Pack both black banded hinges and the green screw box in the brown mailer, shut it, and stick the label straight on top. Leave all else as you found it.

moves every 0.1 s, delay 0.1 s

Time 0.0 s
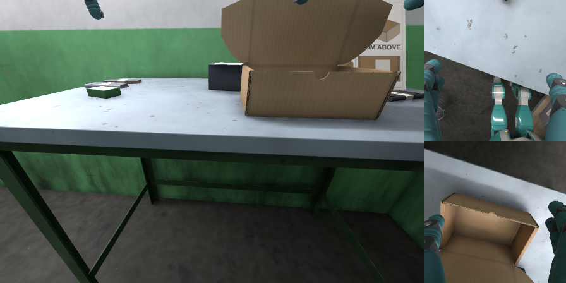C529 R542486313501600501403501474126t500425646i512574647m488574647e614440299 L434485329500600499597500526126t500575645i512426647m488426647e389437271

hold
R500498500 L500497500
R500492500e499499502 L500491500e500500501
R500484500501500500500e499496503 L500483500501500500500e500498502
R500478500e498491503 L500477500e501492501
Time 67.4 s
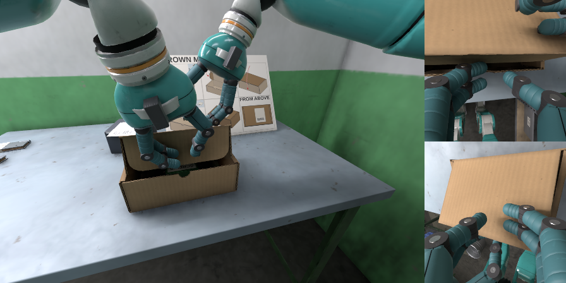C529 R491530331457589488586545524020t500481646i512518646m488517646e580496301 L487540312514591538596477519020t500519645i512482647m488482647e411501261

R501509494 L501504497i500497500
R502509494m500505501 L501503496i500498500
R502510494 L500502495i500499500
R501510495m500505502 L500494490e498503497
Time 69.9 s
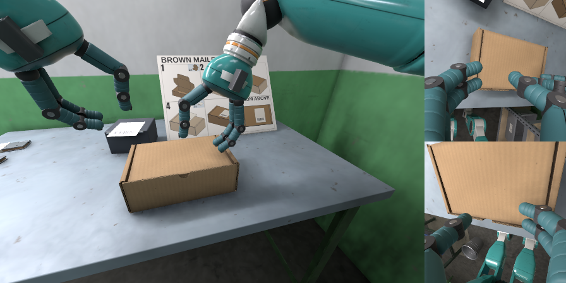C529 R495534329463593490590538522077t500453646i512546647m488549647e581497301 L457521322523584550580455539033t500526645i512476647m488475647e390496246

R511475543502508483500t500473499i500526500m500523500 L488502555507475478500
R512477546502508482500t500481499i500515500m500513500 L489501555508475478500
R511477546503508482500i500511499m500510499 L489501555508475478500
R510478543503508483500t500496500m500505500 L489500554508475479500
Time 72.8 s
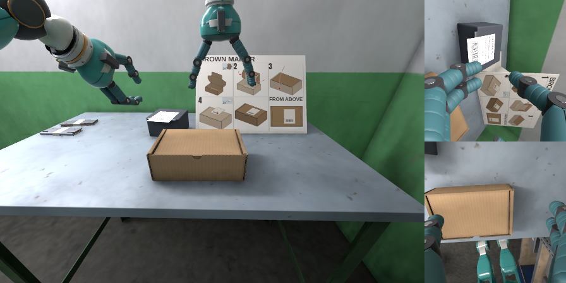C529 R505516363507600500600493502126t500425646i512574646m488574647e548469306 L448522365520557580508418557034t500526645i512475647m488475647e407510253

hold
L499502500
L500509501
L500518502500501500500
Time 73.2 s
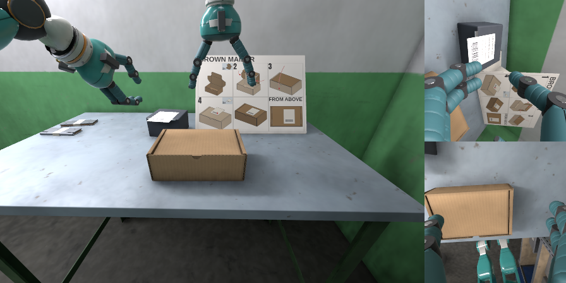C529 R505516363507600500600493502126t500425646i512574646m488574647e548469306 L448522365520557580508418557034t500526645i512475647m488475647e407510253

L499526502
L498529503500501500500
L499525502
L500517502500501500500
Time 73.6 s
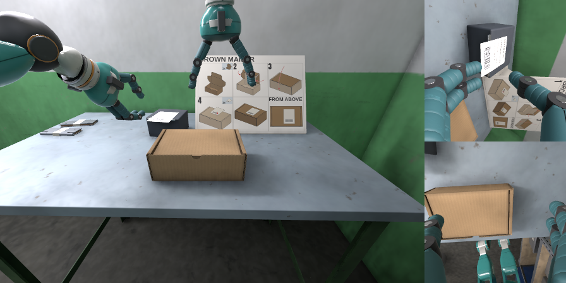C529 R505516363507600500600493502126t500425646i512574646m488574647e548469306 L447535366521557579509418557034t500526645i512475647m488475647e408514251

L500508501
L500503500
hold
R500500500
L501502501t500496500i500505500m500505500
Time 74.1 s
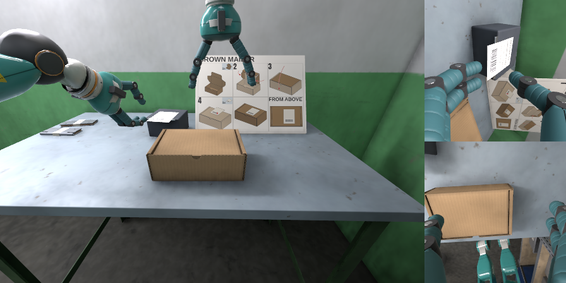C529 R505516363507600500600493502126t500425646i512574646m488574647e548469306 L447537366522557579509418557034t500526645i512475647m488475647e409515251

L505510504t500495500i500506500
L510519509t500495500i500506500m500505500
L513524514t500495500i500506500m500505500
L513523516t500495500i500506500m500505500
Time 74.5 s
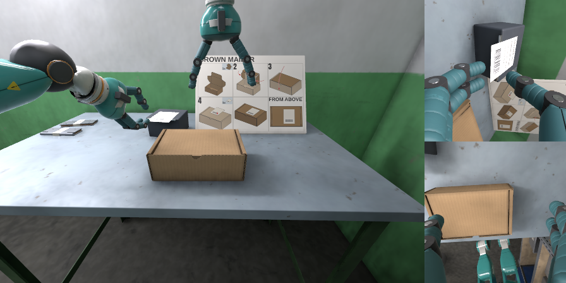C529 R505516363507600500600493502126t500425646i512574646m488574647e548469306 L449541368522557579509418557025t500522645i512480647m488480647e412516252

L509516517t500495500i500506499m500505500
L505509516t500495500i500506499m500505500
L503504515t500495500i500506500m500505500
L503503513t500495500i500505500m500506500
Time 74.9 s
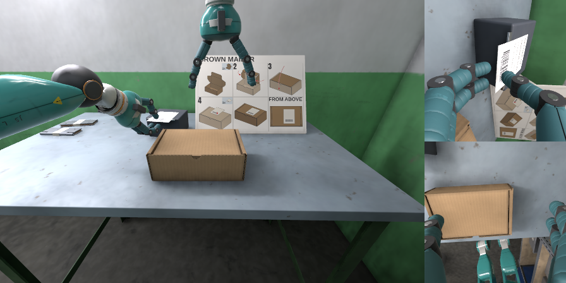C529 R505516363507600500600493502126t500425646i512574646m488574647e548469306 L453548376522557579509418557011t500515645i512488646m488486647e421513259

L502501508t500495500i500505500m500506500
Lt500495500i500505500m500506500
Lt500495500i500504500m500506500
Lt500497499i500502499m500503499
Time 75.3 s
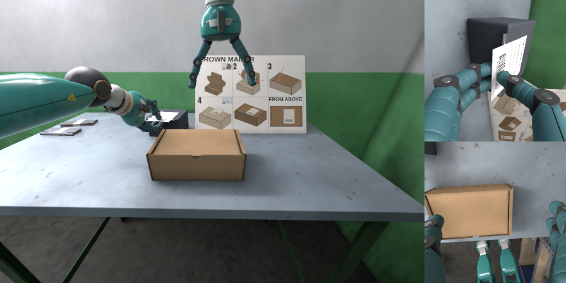C529 R505516363507600500600493502126t500425646i512574646m488574647e548469306 L454549379522557579509418557001t500510646i512493647m488491647e423512260

Lt500493496i500506497m500505497
Lt500488493i500509495m500508495
L500501500m500509495
Lt500487494i500509496m500509496
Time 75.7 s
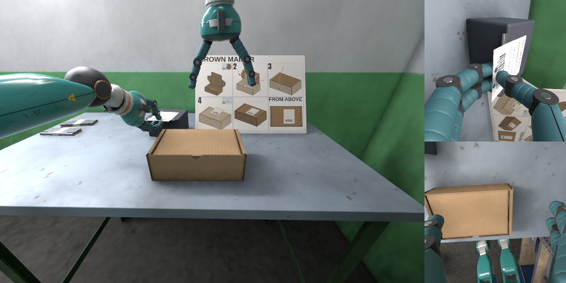C529 R505516363507600500600493502126t500425646i512574646m488574647e548469306 L454549379522557579509418556000t500509645i512495646m488494646e423512260

hold
hold
R500496500 L499491498
R500492500 L499480496
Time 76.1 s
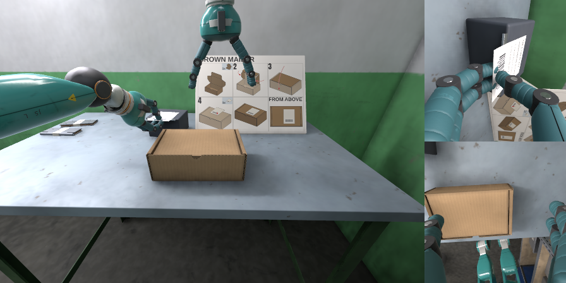C529 R505516363507600500600493502126t500425646i512574646m488574647e548469306 L454549379522557579509418557000t500509645i512495646m488494646e423512260

R500487499 L498468492498500500500
R500486498 L499462488496500501500
R500484499 L510462482494499501500
R501483501 L522468475492498501500
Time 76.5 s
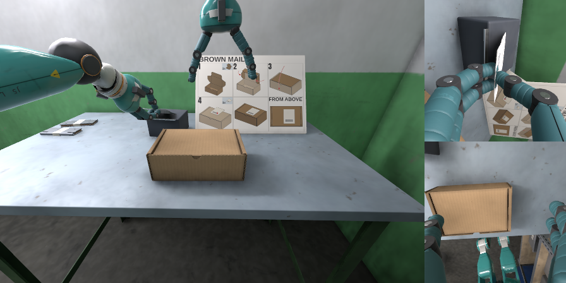C529 R505512363507600500600493502126t500425646i512574646m488574647e548466306 L454537376521560577509420559000t500507645i512495646m488495646e418509260

R501481500 L535478468490496501500
R501481499 L545488464490494501500
R500482500 L551494462490494501500
R500484500 L551495462490494501500
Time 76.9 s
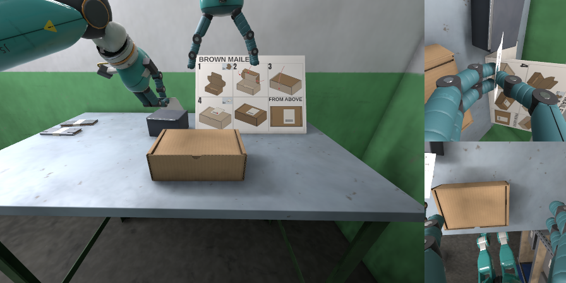C529 R505504363507600500600493501126t500425646i512574646m488574647e547462306 L467528363516570570507429570000t500507645i512495646m488495646e419508261

R500487500 L550495464490494500500e524492512
R500490500 L547495466491495500500e524488513
R500493500 L536496474493496501500e521491510
R500494499 L525498482495497501500e515491507
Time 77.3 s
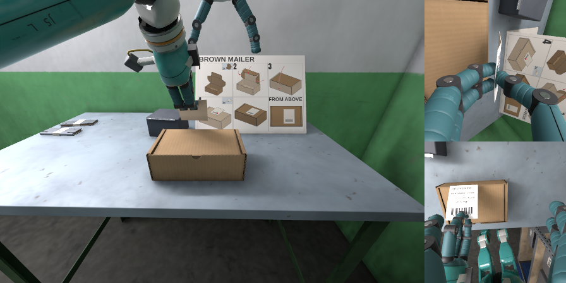C529 R505497363507600500600493501126t500425646i512574646m488574647e544457305 L490525345509579560500440580000t500507645i512495646m488495646e431504267

L512499491e506493504
L504499497
hold
L500501500499500500500
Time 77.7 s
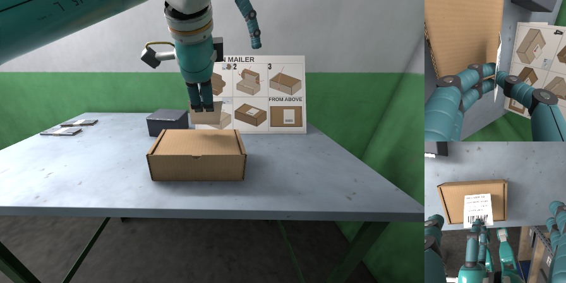C529 R505496362507600500600493501126t500425646i512574646m488574647e544457305 L495525342507581558499442581000t500507645i512495646m488495646e433503268

hold
R501502500 L500501500
R504514499 L500510501502501500500
R507527499 L500519502504502500500
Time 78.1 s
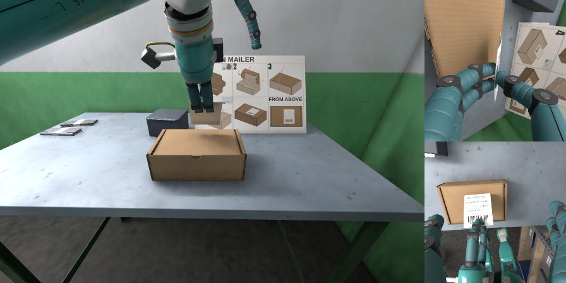C529 R505497362507600500600493501126t500425646i512574646m488574647e546459305 L495526342508581558499442582000t500507645i512495646m488495646e433504268

R509535498 L500521500503502500500
R509535498 L500516497502501500500e492505496
R509537497 L500515494e491499498
R509537497 L500514494e493501498
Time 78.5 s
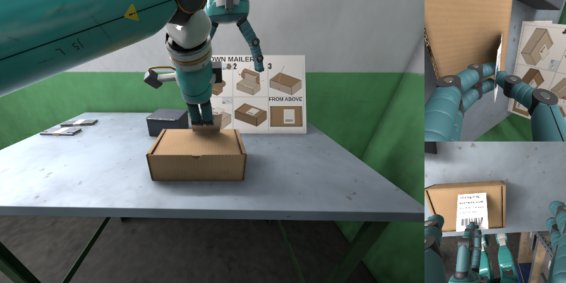C529 R508510362507600500600493501126t500425646i512574646m488574647e553467307 L495533342509579560501439580000t500507645i512495646m488495646e431507266

R509538498 L500513494
R510538498e515519499 L499514494
R508535496 L500512494
R506533494 L500511494
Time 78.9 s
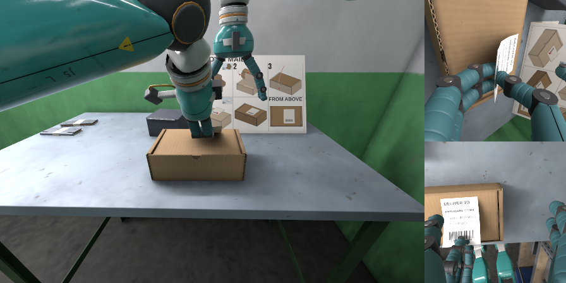C529 R513528360507600500600493502126t500425646i512574646m488574647e562479307 L495540339509579561501439579000t500507645i512495646m488495646e428509263

R503532491 L500508496
R501528491
R500522494
R500517498
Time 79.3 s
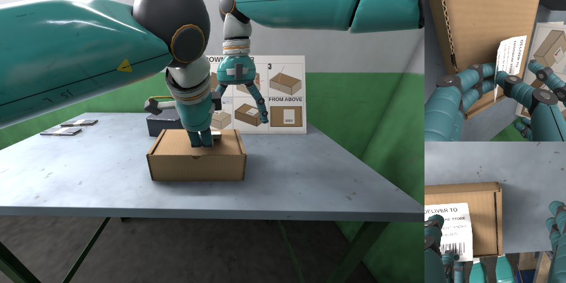C529 R514542357507600500600493502126t500425646i512574646m488574647e565486306 L495542337509579560501439579000t500507645i512495646m488495646e428510263

R499514499
R500513499
hold
R501507500t500501500 L501501500
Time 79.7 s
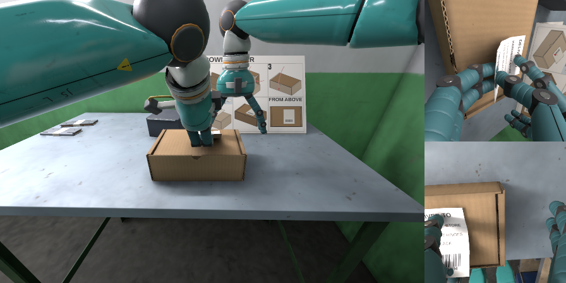C529 R514546356506600500600494502126t500424645i512574646m488574647e565488305 L495542338509579561501439579000t500507645i512495646m488495646e428510263

R500506500
hold
Rt500503501
R500506499
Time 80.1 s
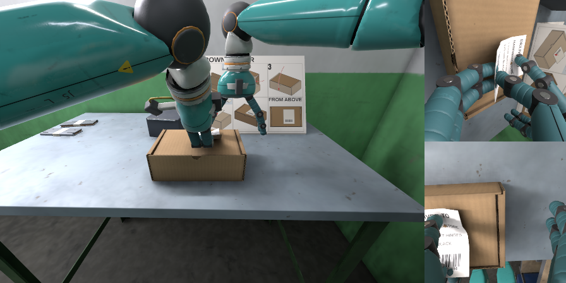C529 R514546357504600500600496502126t500423645i512574646m488574647e566489305 L495542337509579560501439580000t500507645i512495646m488495646e428511263

R500507499
Li500509496m500507497
Rt500503502
Rt500504502
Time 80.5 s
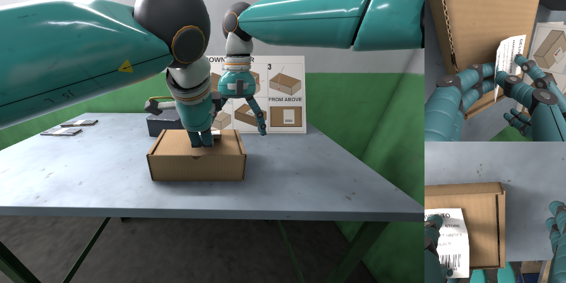C529 R514547357504600501600496502126t500423644i512574646m488574647e566489305 L495542337509579560501439579000t500507645i512495646m488495646e428511263

hold
Lt500492496i500507497m500505498
Rt500504502 Lt500497499i500502499m500502499
Lt500501500i500499500m500499500
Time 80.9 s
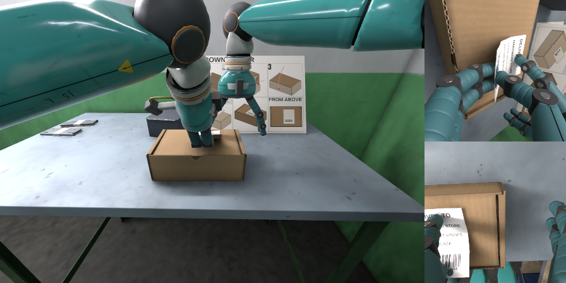C529 R514546357503600500600497502126t500424645i512574646m488574647e566489305 L495542337509579560501439579000t500508645i512495646m488495646e428511263

Rt500505502 Lt500502500i500498500m500498500
Lt500503500i500497500m500497500
Lt500504500i500495500m500496500
Lt500508500i500488500m500491500
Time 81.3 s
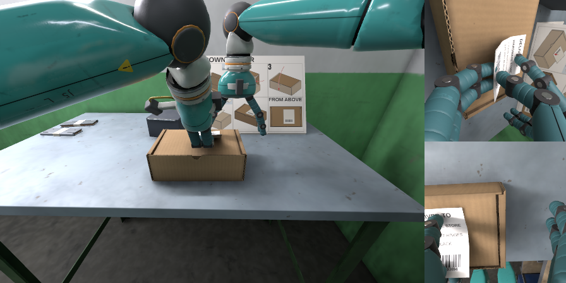C529 R514546357503600501600497502126t500424645i512574646m488574647e566489305 L495542337509579560501439579001t500510645i512493646m488491646e428510263

Li500488500
Rt500505502 Li500489500
Li500491500m500497500
L500499498
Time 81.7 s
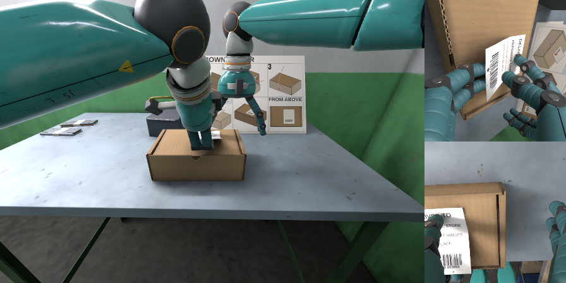C529 R514546356503600500600497502126t500424645i512574646m488574647e566489305 L495542338509579561501439579017t500517645i512484646m488483647e428510263

L499499496
L499499495i500500501
L499500493i500504500
R501507500t500505502 L500499491i500505500
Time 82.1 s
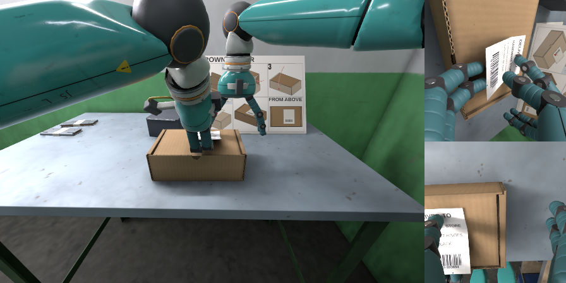C529 R514546356503600500600497502126t500424645i512574646m488574647e566489305 L495542337509579561501439579020t500518645i512478647m488483647e427511262

Rt500506502 L498499491m500499500
L498500492m500501500
L498501492
L496499492
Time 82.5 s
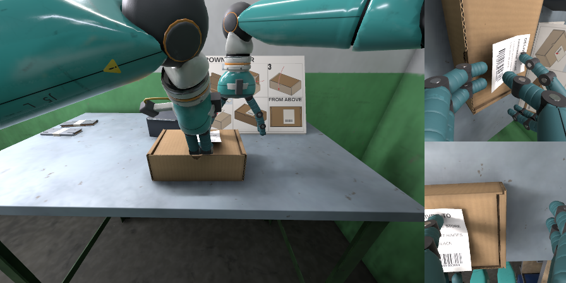C529 R514546357503600501600497502126t500424645i512574646m488574647e566489305 L495542333509579561501439579018t500518645i512482646m488482647e426512262

Rt500506503 L487492493497501498500
L476483494495502496500
L464479498494503495500
L457478503492503494500
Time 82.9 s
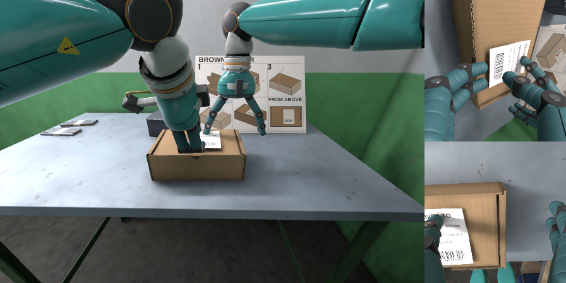C529 R514546357503600501600497502126t500424645i512574646m488574647e566489305 L487537329513581557500443582018t500518645i512483646m488483647e416510259

L451478509491503493500
Rt500506502 L449478514491504492500
L448479516491504492500
L451481516491504493500
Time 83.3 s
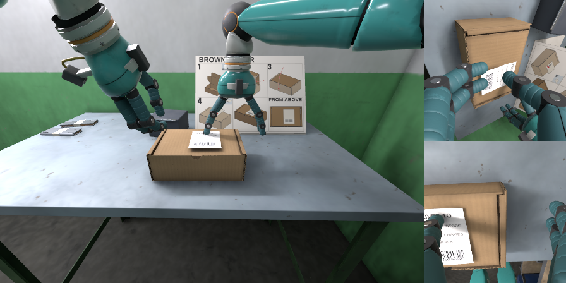C529 R514546357503600501600497502126t500425646i512574646m488574647e566489305 L469528332523585547499452588018t500518645i512483646m488483647e405505256

L462484513493503494500
L473489509495502496500
L486495505
L496499502499500499500
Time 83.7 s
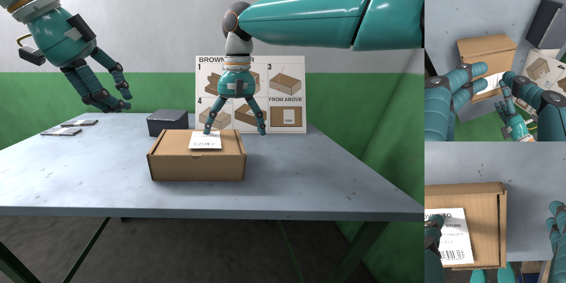C529 R514546357503600501600497502126t500425645i512574646m488574647e566489305 L451521337533587536499462593018t500518645i512483646m488483647e399497255

L500501501
hold
Rt500507503
hold
L500501502
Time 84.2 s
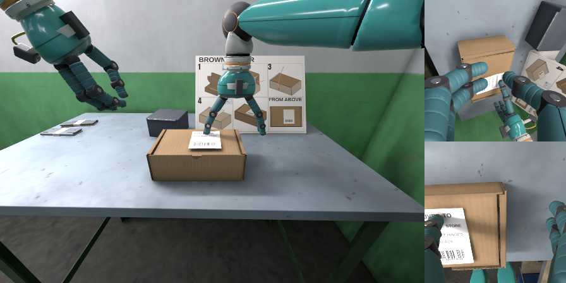C529 R514546357503600501600497502126t500425645i512574646m488574647e566489305 L451521337534587536498463593018t500518645i512483646m488483647e399497255

L500502502
hold
Rt500507502
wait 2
R501507494
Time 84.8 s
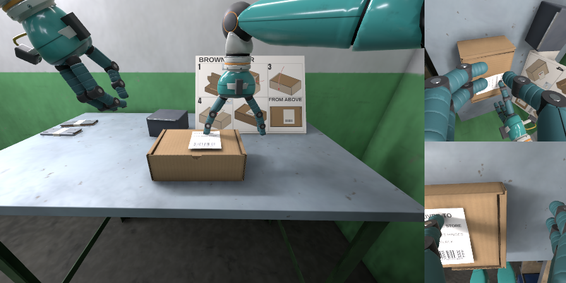C529 R513546357503600501600497502126t500425645i512574646m488574647e566489305 L451521337534587536499463593018t500518645i512483646m488483647e399497255

R501506483
R500506473
R500505469
R499505470
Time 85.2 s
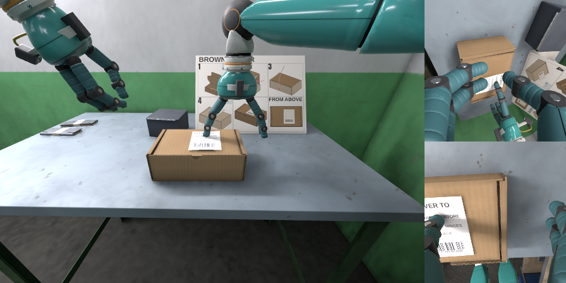C529 R513546351503600501600497501126t500425645i512574646m488574647e570491304 L451521337534587536499463593018t500518645i512483646m488483647e399497254

R498505471
R492505477t500505502
R483505489t500504502
R482506503t500502502
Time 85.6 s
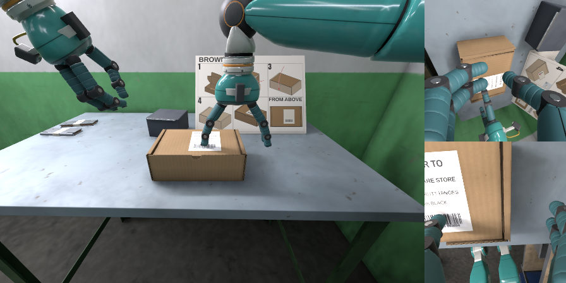C529 R511546340504600501600496501126t500429647i512574646m488574647e572494303 L451521337534587536499463593018t500518645i512483646m488483647e399497255

R489506517t500500501
R496506526t500499500
R500505529t500500499 L500501502
R503505529t500501500
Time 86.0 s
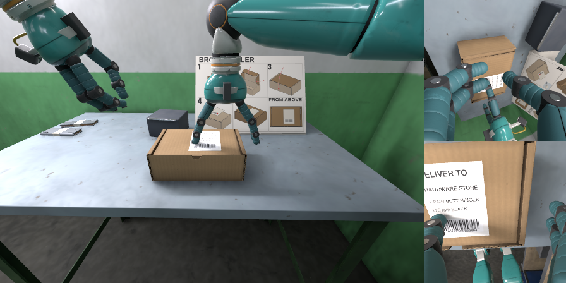C529 R506546347504600500600496503126t500426646i512574646m488574647e564492305 L451521337534587536498463593018t500518645i512483646m488483647e399497255

R505504527
R513504521
R522504511
R529503503
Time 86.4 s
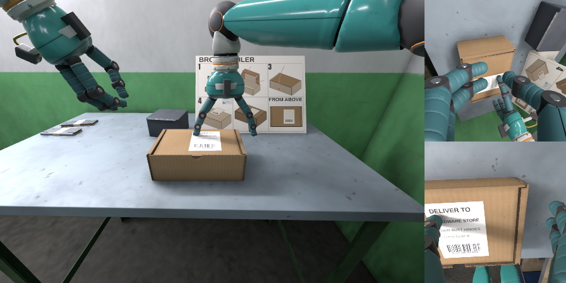C529 R509546356504600500600496503126t500422644i512574646m488574647e563490305 L451521337534587536498463593018t500518645i512483646m488483647e400497255

R530503498t500507503
R523503490500501497500t500508503
R512503480
R505504473t500508503
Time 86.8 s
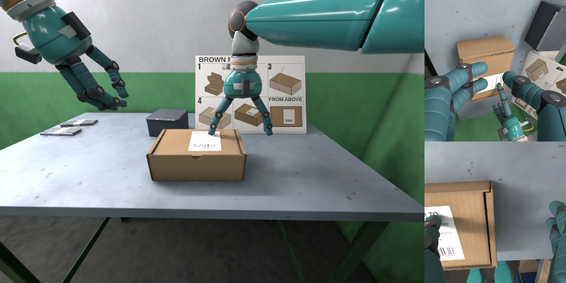C529 R518546355505600501600495502126t500422644i512574646m488574647e571491304 L451521337534587536499463593018t500518645i512483646m488483647e399497255

R502505471
R502505472t500506502
R502505474
R502504480t500505502
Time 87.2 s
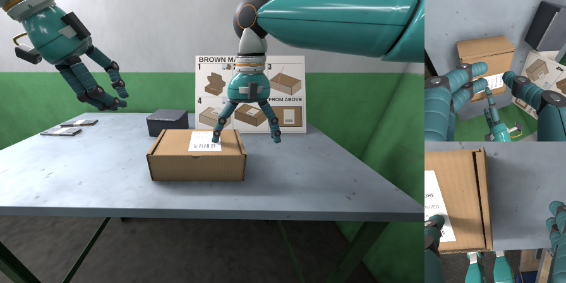C529 R519546344505600501600495501126t500426646i512574646m488574647e579494302 L451521337534587536499463593018t500518645i512483646m488483647e399497255

R501504490
Rt500504502
R501504498
Rt500503501
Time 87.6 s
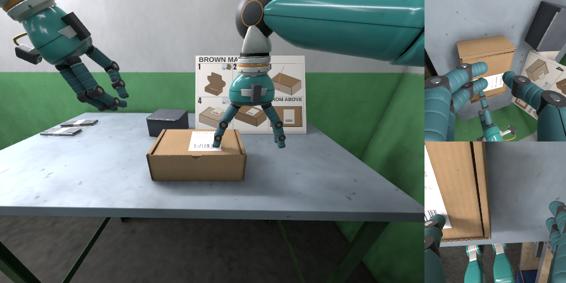C529 R519546339505600501600495501126t500427646i512574646m488574647e581495301 L451521337534587536498463593018t500518645i512483646m488483647e399497255

R501497498 Lt500509500i500491500m500491500
R501484498 Lt500518500i500483500m500482500
R500469503t500501501 Lt500521500i500479500m500479500
R500459509t500497499e495471509 Lt500515500
R500455516e493461510 Lm500492500
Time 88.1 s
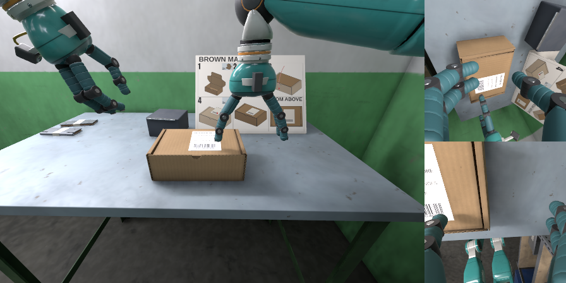C529 R520539339506600500600494501126t500429647i512574646m488574647e580492302 L451521337534587536499463593048t500533645i512468647m488468647e399497255

R499454523t500497499e489456510
R499458524e487459507
R500468519e489468504
R500480511e493480502
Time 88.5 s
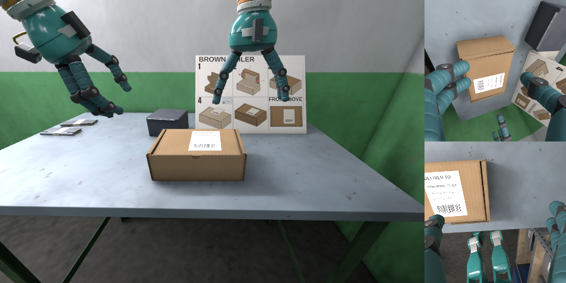C529 R520518349507600500600493501126t500425646i512574646m488574647e575471306 L451521337534587536498463593063t500541645i512460646m488461647e400497255

R500493505e497492501
R500500501
hold
hold
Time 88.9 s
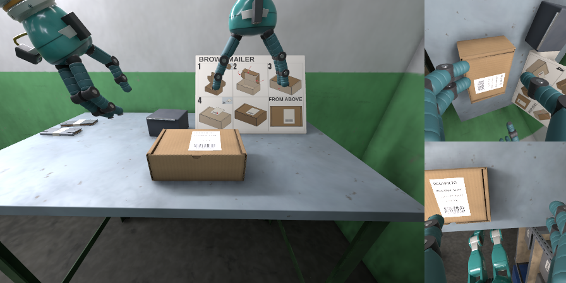C529 R519515351507600500600493501126t500425646i512574646m488574647e574469307 L451521337534587536499463593063t500541645i512460646m488461647e399497255

hold
hold
L500501499
R500502500
hold
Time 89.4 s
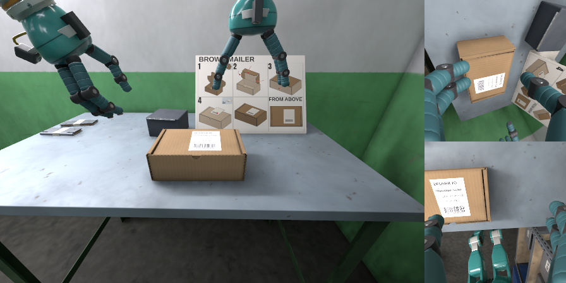C529 R520515351507600500600493501126t500425646i512574646m488574647e575469307 L451521337534587536499463593063t500541645i512460646m488461647e399497254

hold
hold
hold
hold
